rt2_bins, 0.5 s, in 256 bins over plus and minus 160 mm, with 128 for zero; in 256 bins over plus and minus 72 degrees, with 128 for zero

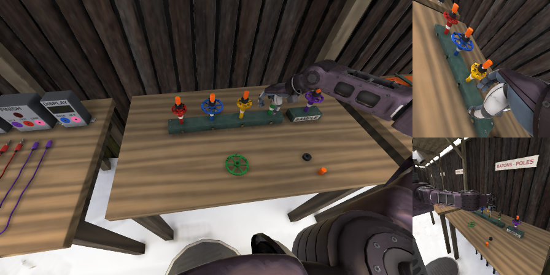R 484 -391 143, 0 -1 -100, 95 31 0, 42, tips 13 12 105, 20 66 106, 6 66 105, -8 34 53, -18 33 48. Base. Camera 121 -28 557, 58 -20 -79, -33 -95 0

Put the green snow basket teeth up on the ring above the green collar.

0 77 199 87 128 128 132 123 128 128 128 128 128 128 128 128 128 128 128 129 128 128 128 128 128 128
